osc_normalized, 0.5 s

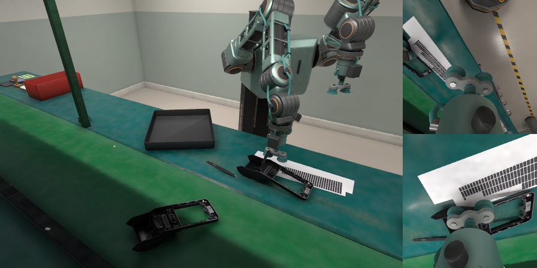R 587 -266 52, -1 1 -100, 75 66 0, 40. L 528 -37 234, 0 0 -100, 0 100 0, 40. Camera 1169 -626 519, -85 17 -50, 21 98 -2

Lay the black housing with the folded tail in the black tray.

[0.196, -0.218, -0.020, -0.001, -0.002, 0.014, -1.00, 0.000, 0.000, 0.000, 0.000, 0.000, 0.000, -1.00]
